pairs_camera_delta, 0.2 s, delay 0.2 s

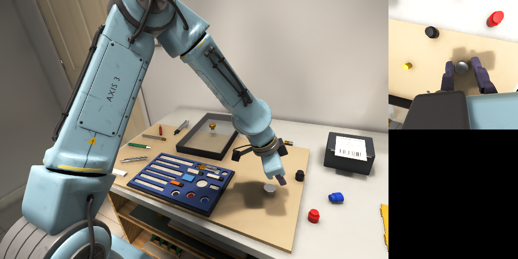R 236 115 603, 52 75 41, -12 54 -83, 32. Base. Camera 499, -12 -87 -48

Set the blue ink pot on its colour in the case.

position x=+99 y=+26 z=-18 rotation rx=-5.1 ry=-1.4 rz=-11.7
